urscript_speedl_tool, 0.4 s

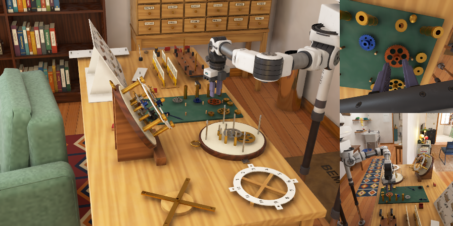R 214 786 1646, 1 100 0, 82 0 57, 25. Base. Camera 848, 1 48 88, 100 -2 0

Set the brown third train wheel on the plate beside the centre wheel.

speedl(in_tool([0.008, 0.005, 0.015, 0.00, 0.00, 0.00]), a=5)
rq_move(196)
set_base([0.000, 0.000, 0.000])
